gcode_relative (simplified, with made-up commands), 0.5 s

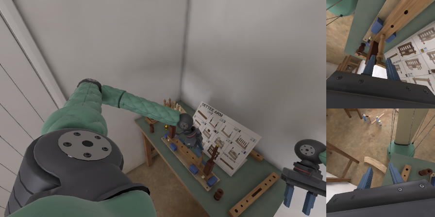R 590 -131 248, -62 -26 -74, -39 92 0, 46. L 574 263 180, 18 -50 -85, 95 32 1, 31. Base. Camera 122 68 833, 53 59 -62, 74 -67 -1

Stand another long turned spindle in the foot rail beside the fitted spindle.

T1 G91 G1 X0.5 Y-0.1 Z-0.3
T2 G91 G1 X86.4 Y40.1 Z14.0 A5.1 B6.3 C17.2 S37.5
